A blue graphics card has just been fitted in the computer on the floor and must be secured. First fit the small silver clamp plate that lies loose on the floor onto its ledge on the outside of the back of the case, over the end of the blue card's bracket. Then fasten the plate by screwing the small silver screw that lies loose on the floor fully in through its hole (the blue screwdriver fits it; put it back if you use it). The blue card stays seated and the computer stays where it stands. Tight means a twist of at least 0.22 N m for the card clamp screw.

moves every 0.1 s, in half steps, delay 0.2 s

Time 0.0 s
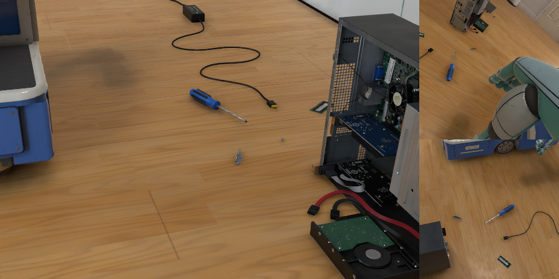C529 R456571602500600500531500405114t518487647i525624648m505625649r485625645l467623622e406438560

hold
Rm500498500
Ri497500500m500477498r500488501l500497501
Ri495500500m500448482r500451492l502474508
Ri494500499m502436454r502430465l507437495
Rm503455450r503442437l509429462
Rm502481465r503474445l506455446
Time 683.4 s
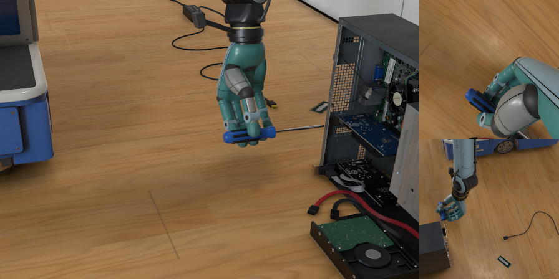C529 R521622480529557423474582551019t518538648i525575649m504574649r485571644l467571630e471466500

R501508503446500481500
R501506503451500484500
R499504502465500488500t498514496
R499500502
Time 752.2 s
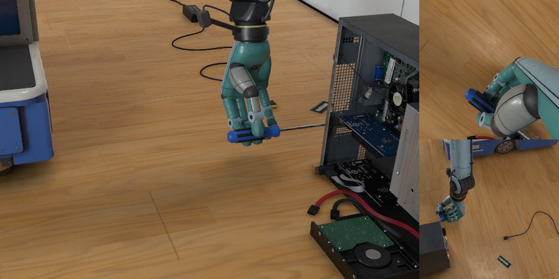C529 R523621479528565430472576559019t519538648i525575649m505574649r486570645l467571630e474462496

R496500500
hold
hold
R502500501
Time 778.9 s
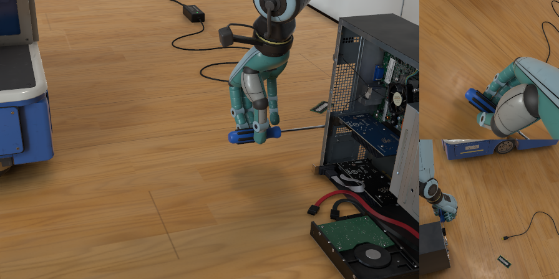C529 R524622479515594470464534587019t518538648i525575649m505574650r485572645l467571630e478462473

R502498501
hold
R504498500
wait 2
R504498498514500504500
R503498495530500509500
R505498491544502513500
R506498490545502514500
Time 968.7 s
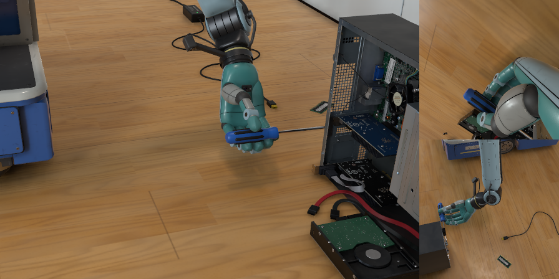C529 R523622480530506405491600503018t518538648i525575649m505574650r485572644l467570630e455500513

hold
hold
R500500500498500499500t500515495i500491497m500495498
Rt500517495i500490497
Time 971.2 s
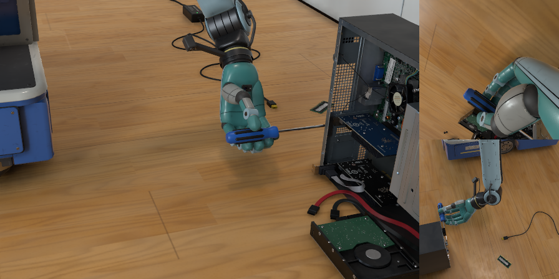C529 R523622480530505405491600502018t518538648i526575649m504574650r485572645l467570630e454500512

R506498501t500515496i500491498
R508498502
hold
Rt500513496i499492497
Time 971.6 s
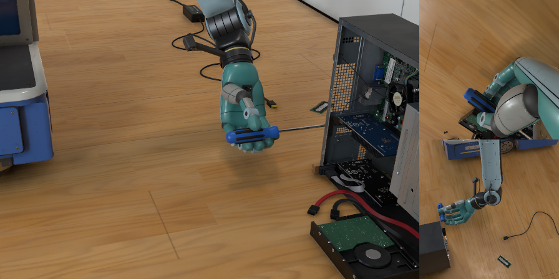C529 R523622480530505405491600502018t518538648i526575650m504574650r485572645l467570630e454501512

Rt500512496
Rt500511497i499493498
Rt500512497i500492498
Rt500515496i500491498r500498499
Rm501494498
R502500501t500514496m501495498
R502506501501500494500t500513496i499492497r500499500
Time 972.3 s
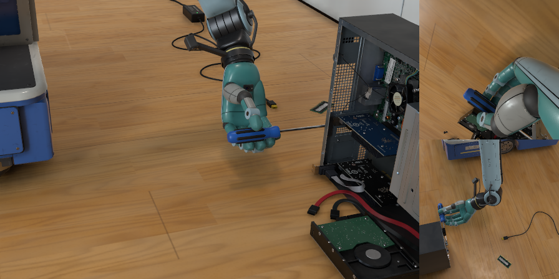C529 R523622480530505405491600502018t519538648i526575650m505574650r485572644l467570630e454501512

R502512501506500490500t500512496
R502510501514500492500t500511497i499493498
R503502499523498500500t500512496i500492498
R501496498532498506500t500515496i500491498m500494498
R501490498534500509500t500516495
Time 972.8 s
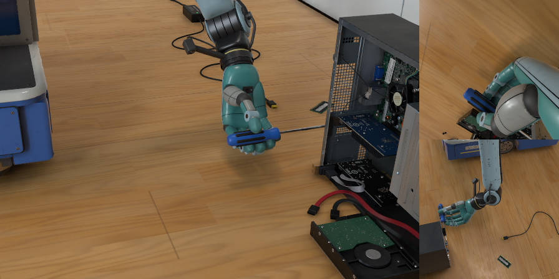C529 R524624480530507405494600506019t519538648i525575649m505574649r485572645l467570630e455499512

R501484506525506513500i499490497r500498499
R502480513512512515500t499514496i499491497
R501486514495512509500
R501494510480508502500
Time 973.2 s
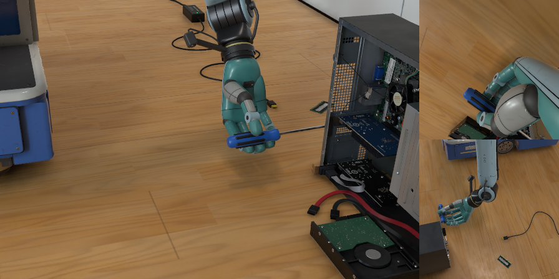C529 R523623481529523407489597521018t519539648i526575650m505574650r485572645l467570630e460488510

R501502506470504496500t499513496m500495498r500499500
R501504503466500493500
R502496497471494498500i499492498
R502488489482488506500
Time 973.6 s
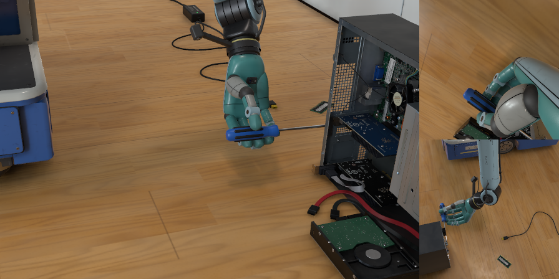C529 R523622482525515404488599512018t519538648i526575649m505574650r485572645l467570630e457497512

R505484489501490510500
R504484490517494510500
R503486495529498511500
R502490497534500509500
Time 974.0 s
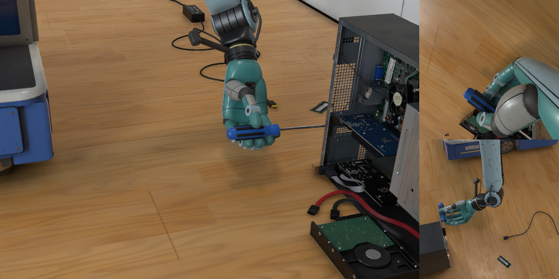C529 R523621481529508405486599504018t519538648i525575650m505574650r484572645l467570630e457497512

R501506498530500497500
R501522498521502485500
R500526500504502479500
R502522501485502482500
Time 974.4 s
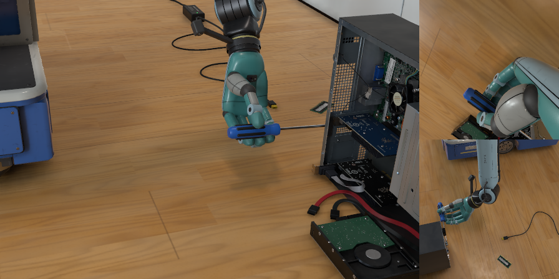C529 R524621480529523407483597519018t519538648i525575650m505574650r484572645l467570630e461486510

R501514503472500485500
R501508503467500489500
R501498503473500495500
R501488503482500503500
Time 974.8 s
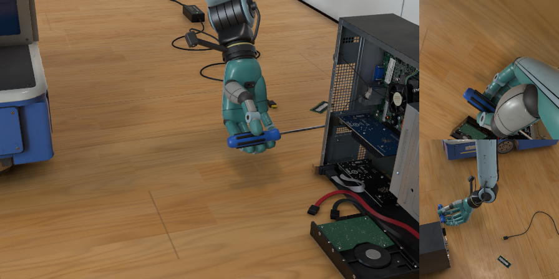C529 R524624480530515406492599513018t519538648i525575650m504574650r484572645l467570630e456496511

R501486503490500505500
hold
R500494500498498503500
hold
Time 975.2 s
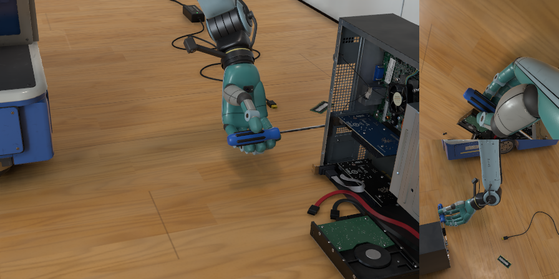C529 R524623480530505405492600503018t519538648i525575650m504574650r484572645l467570630e454501512

hold
R502500501500500500500
hold
Rt498512497r500498499
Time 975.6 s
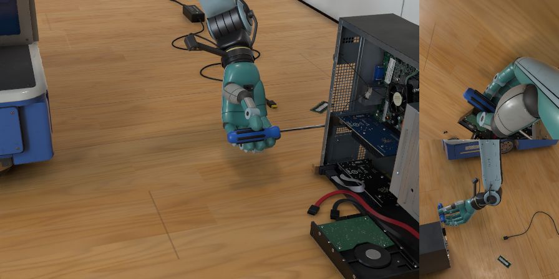C529 R524622480530505405491600503018t519538648i525575650m504574650r484572645l467570630e454501512

hold
R501498503
R500498507500506500500
R501498514502510501500r500499500
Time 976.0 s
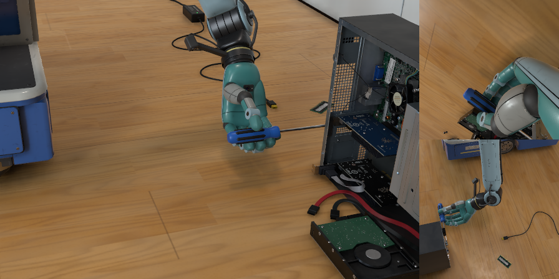C529 R524622480530505405491600502019t519538648i525575650m504574650r484572644l467570630e454501512

R501496514512510503500t498511497i500493498e506490499
R501494510522506506500e522450495
R502490504531504507500t498510497m500496498
R502490497534500509500
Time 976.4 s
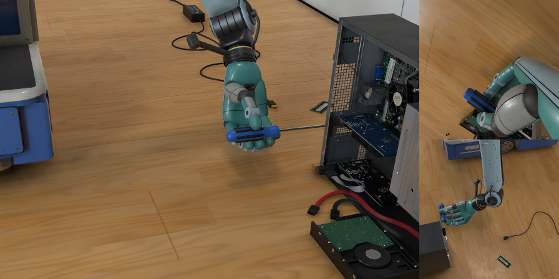C529 R523622482526508404490599505019t518538648i525575650m504574650r484572645l467570630e455500512

R503492483526490507500i500494498
R506494471516480505500
R504498474497480498500t498511497i499493498
R503502483483486494500t498513497i499492498m500495499
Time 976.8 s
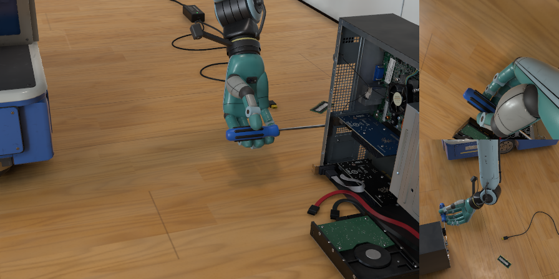C529 R523622481527523407486597520019t518538648i526575649m504574649r484572645l467570630e460488510

R500506496471494489500t499514496r501498499
R501510503468498487500
R499514509476506485500t498512496m501495498
R498516515489510484500t498510497i500493498r500499500
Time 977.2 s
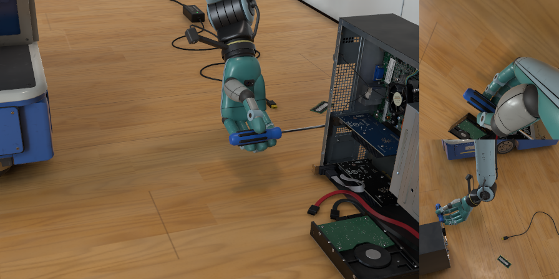C529 R524622478534515407487599511018t518538648i526575650m504574650r485572645l467570630e457494510

R499510513506510490500t498509497i500494498m501496498
R499502509522506499500
R501496503531500507500
R500490500533500511500t499512496i499493498m500495498
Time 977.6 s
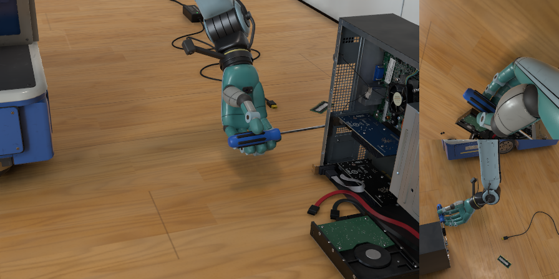C529 R524624480531508405494600506019t518538648i526575649m505574649r485572645l467570630e454499511

R501478498523500519500t499515495i499491497r500498499
R503468499509500524500t499516495i499490497m500494498
R503472499491500518500t499518495i499489497
R502484501477500507500m500493498
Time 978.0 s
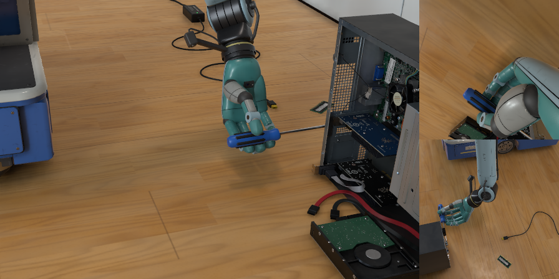C529 R524623480530523408488597521018t519538648i526575649m505574649r485572645l467570630e460487510

R501498503469500497500
R501506503466500491500
R501512503475500487500t499515495i499491497m500494497
R499516502486500484500t499513496i500492498m500495498
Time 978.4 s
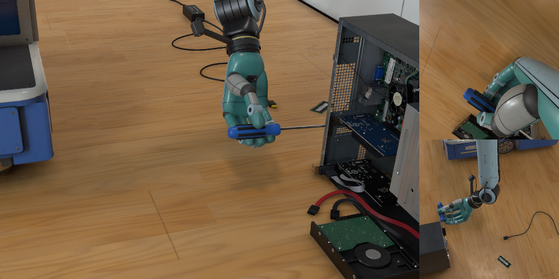C529 R524620480529515405483598510018t518539648i525575649m504574650r485572645l467570630e458495512

R499512502t499512497r500499500
hold
Rt499511497i499493498
hold
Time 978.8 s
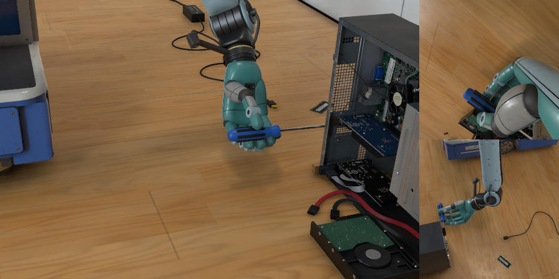C529 R524622480529505405490599502019t518538648i526575650m504574649r484572645l467570630e454502512

Rt499510497i499494498m501496498
hold
R502502501501500498500t499509497
R502508501501500494500t499511497
R502514501506500490500t499513496i500492498m500495498r500498499
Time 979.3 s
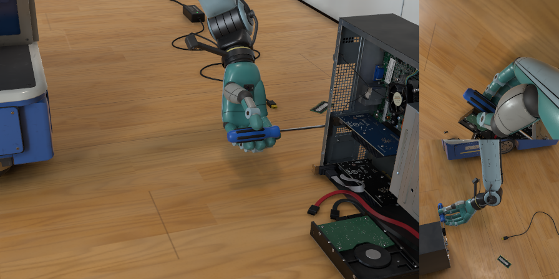C529 R524622480530505405491600502019t518538648i525575649m505574649r484572645l467570630e454502512

R501510498514498492500t499515495i500491497
R501502498523498500500t499516495m500494498
R501494498531498507500
R501490498536500510500t499517495i499490497
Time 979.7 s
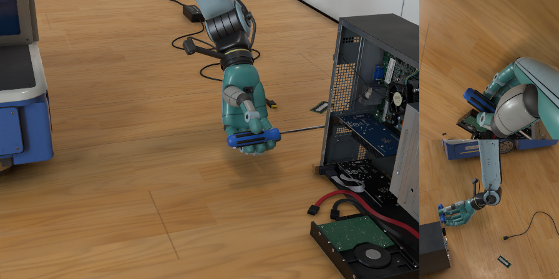C529 R524624480530509405494600508018t519538648i526575649m505574649r484572644l467570630e454499512

R501486506527506514500
R498482511512510515500
R497488512494512510500
R498496511480508502500
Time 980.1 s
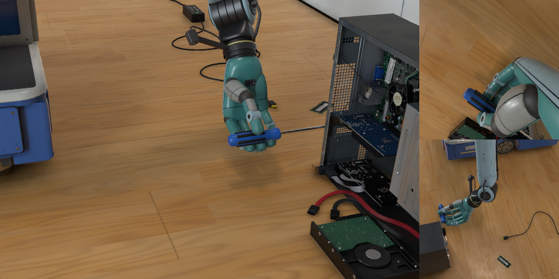C529 R524623481528524407489597522018t518538648i526575649m505574649r484572644l467570630e460488510

R499504506470504496500
R499506502465500492500
R498504487472488492500e460564504
R502502473484478495500
